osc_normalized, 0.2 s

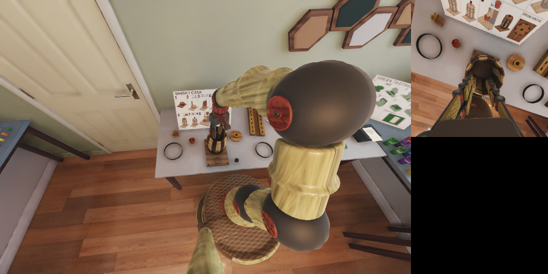R 433 -2 250, 0 1 -100, 22 -97 0, 34. Base. Camera 36 175 945, 48 -13 -87, -26 -97 0

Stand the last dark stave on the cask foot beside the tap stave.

[0.116, -0.261, -0.003, 0.000, 0.000, -0.538, 0.48, 0.000, 0.000, 0.000]
